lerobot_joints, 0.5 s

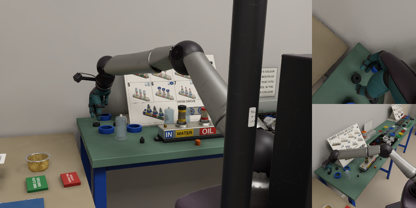R joints -5 57 27 46 -42 48 33, 785 181 44, 0 0 -100, 100 0 0, 38, tips 15 21 124, 24 73 125, 6 74 125, -10 41 66, -22 40 59. Torso joints 585. Base. Camera -508 519 409, 88 -41 -23, -41 -91 2
{"j1.pos": -5.0, "j2.pos": 57.2, "j3.pos": 26.6, "j4.pos": 45.9, "j5.pos": -41.8, "j6.pos": 47.6, "j7.pos": 32.8, "grip.pos": 39, "thumb_x.pos": 14.9, "thumb_y.pos": 20.8, "thumb_z.pos": 123.9, "index_x.pos": 23.9, "index_y.pos": 73.1, "index_z.pos": 125.2, "middle_x.pos": 5.9, "middle_y.pos": 74.0, "middle_z.pos": 124.7, "ring_x.pos": -10.3, "ring_y.pos": 40.8, "ring_z.pos": 65.9, "little_x.pos": -21.8, "little_y.pos": 39.6, "little_z.pos": 59.1, "t1.pos": 584.6, "forward.pos": 0.0, "left.pos": 0.0, "turn_left.pos": 0.0}

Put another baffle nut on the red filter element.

{"j1.pos": -5.5, "j2.pos": 58.7, "j3.pos": 24.8, "j4.pos": 47.7, "j5.pos": -42.6, "j6.pos": 44.6, "j7.pos": 35.1, "grip.pos": 28, "thumb_x.pos": 15.4, "thumb_y.pos": 26.2, "thumb_z.pos": 124.0, "index_x.pos": 23.9, "index_y.pos": 66.5, "index_z.pos": 125.2, "middle_x.pos": 5.8, "middle_y.pos": 68.7, "middle_z.pos": 124.7, "ring_x.pos": -10.2, "ring_y.pos": 40.5, "ring_z.pos": 66.5, "little_x.pos": -21.0, "little_y.pos": 39.7, "little_z.pos": 58.7, "t1.pos": 584.6, "forward.pos": 0.1, "left.pos": -0.2, "turn_left.pos": 0.0}
